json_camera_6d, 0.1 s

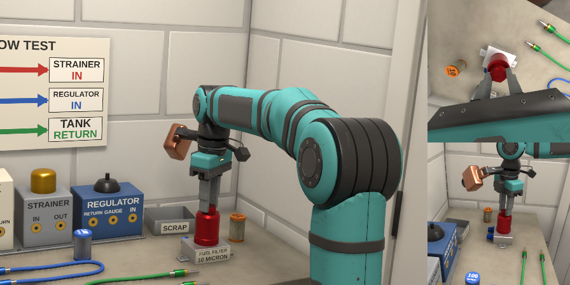R -11 137 1456, -7 97 22, -47 16 -87, 31. Camera 580, 7 -97 -22
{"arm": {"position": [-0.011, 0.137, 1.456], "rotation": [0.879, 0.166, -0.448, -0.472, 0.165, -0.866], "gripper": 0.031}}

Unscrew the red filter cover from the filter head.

{"arm": {"position": [-0.011, 0.138, 1.456], "rotation": [0.995, 0.055, 0.080, 0.065, 0.225, -0.972], "gripper": 0.015}}
